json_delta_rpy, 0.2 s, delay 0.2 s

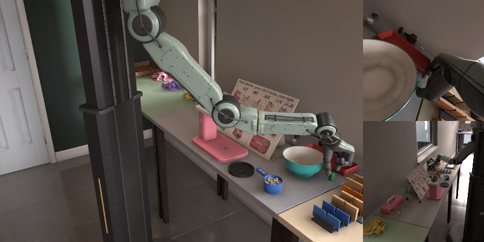R 685 347 851, 0 1 -100, 48 88 0, 20, tips 19 28 148, 20 83 150, 8 53 90, -13 48 80. Base. Camera 768 -915 1549, -49 78 -39, 86 51 -3

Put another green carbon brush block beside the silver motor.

{"arm": {"position": {"x": 0.1, "y": 0.0, "z": -0.6}}}
